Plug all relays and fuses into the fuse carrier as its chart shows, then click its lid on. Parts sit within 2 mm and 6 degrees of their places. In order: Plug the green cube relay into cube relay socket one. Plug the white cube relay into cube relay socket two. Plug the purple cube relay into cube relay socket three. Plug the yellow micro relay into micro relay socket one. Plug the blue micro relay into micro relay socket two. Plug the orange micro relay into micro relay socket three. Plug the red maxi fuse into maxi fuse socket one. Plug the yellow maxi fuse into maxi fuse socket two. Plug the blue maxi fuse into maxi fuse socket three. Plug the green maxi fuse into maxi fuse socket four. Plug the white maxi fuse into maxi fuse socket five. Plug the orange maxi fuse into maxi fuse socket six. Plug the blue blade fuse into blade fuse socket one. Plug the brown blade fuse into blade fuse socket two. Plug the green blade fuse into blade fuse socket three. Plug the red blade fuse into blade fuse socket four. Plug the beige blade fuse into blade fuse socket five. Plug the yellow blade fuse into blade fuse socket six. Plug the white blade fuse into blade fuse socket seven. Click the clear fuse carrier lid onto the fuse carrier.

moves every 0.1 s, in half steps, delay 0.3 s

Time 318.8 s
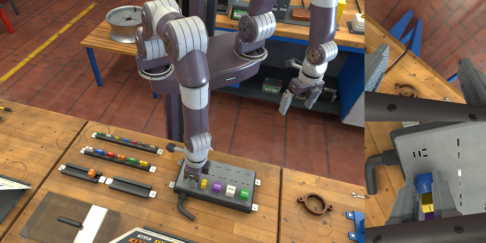C548 R511698359500600500529500596022e501576380 L600662409500600500596500529094e582544440

R498506501
R498500501500500500514
R498498501
hold
hold
R499496503
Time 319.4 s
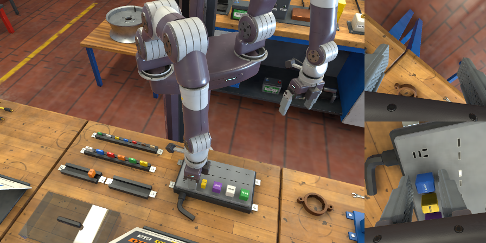C548 R511698359500600500529500596036e501576380 L600662409500600500596500529094e582544440

R497488502
R492478502
R472474504
R449474507500500500505
R424482512
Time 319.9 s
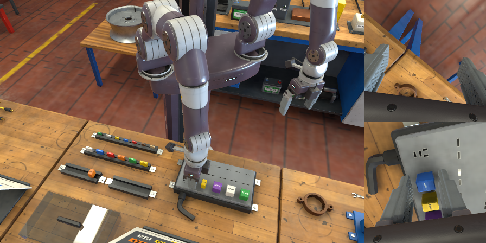C548 R510697359500600500529500596036e500575380 L600661409500600500596500529094e582544440

R405492514
R394500515
R392502516
R394502515
R392502516
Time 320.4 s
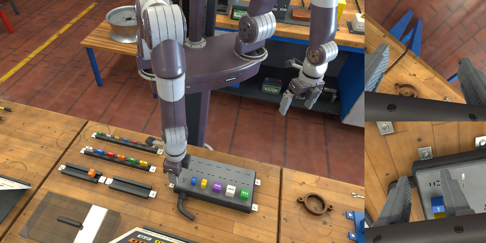C548 R492692361501600500529500596041e489569381 L600661409500600500596500529094e582544440

R392502516
R392502516
R392502516
R392502516
R391502514
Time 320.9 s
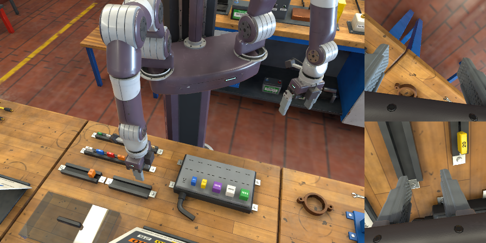C548 R464693365501600500529499596041e467569381 L600661409500600500596500529094e582544440

R393502513
R399502515
R408500515
R423500513
R438500512
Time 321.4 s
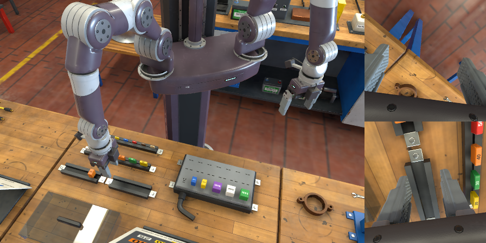C548 R435694368501600500529500596041e446571386 L600661409500600500596500529094e582544440

R458500507
R474498503
R489498501
hold
hold
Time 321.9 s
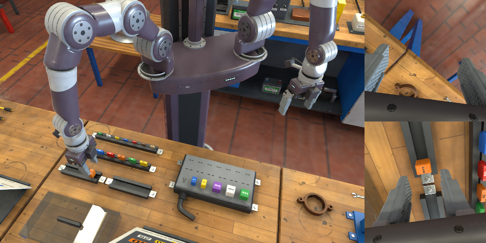C548 R418694370501600500529500596041e435573391 L599661409500600500596500529094e582544440

hold
hold
R502498503
R504498503
hold
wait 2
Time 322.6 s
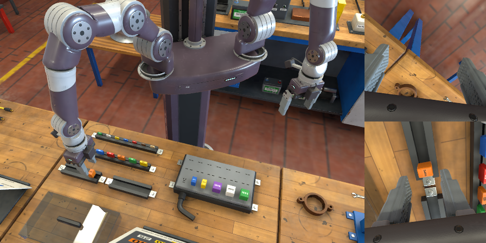C548 R417694370500600500529500596041e434573391 L600661409500600500596500529094e582544440

R501510502500500500497
R499524503500500500494
R499536503
R501542502
R501534502
R500520500
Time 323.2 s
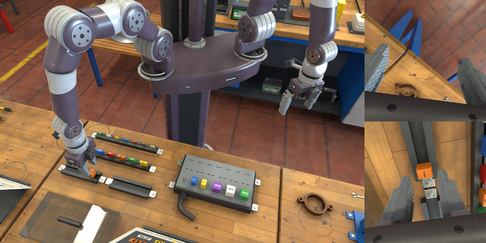C548 R418697370500600501529499596035e433576390 L600661409500600500596500529094e582544440

hold
R502500503
hold
R501498502498500501465
R501498502
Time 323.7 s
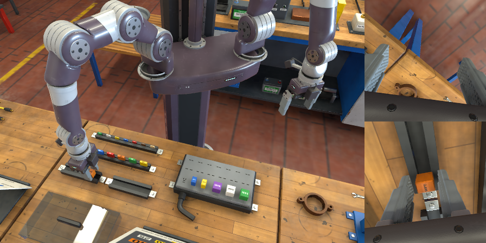C548 R417705370500600501529499596035e431582388 L600661409500600500596500529094e582544440

R501498502500500500500
hold
R501496502
R501486502
R502474503
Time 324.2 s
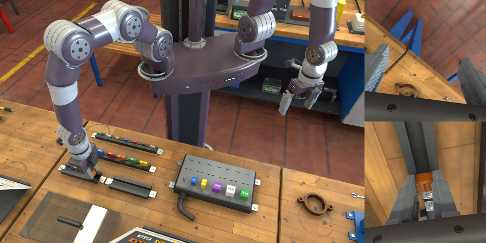C548 R417705370500600500529500596022e431582388 L600661409500600500596500529094e582544440

R507456501
R514442501
R533442498
R553454496
R574466493
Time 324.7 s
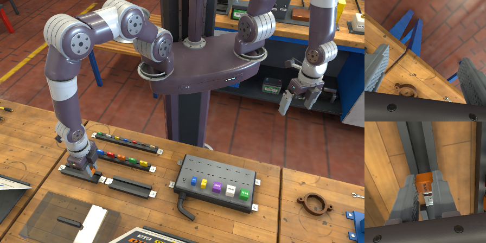C548 R418700370500600500529500596022e433578389 L599661409500600500596500529094e582544440

R592478493
R604490490
R609496490
R609498490
R610498492
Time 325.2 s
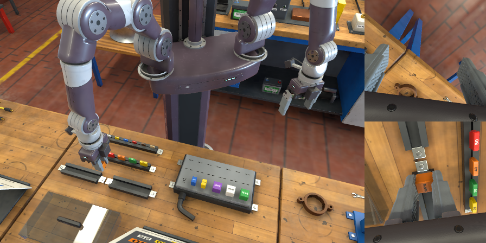C548 R433689368499600500529500596022e446567390 L600661409500600500596500529094e582544440

R613500490
R612502491
R612506491
R610508492
R604510493
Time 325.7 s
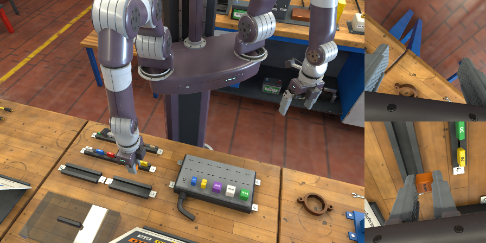C548 R465689365499600500529500596022e470565384 L600661409500600500596500529094e582544440

R596510492
R581510494
R563508497
R543506499
R527504499
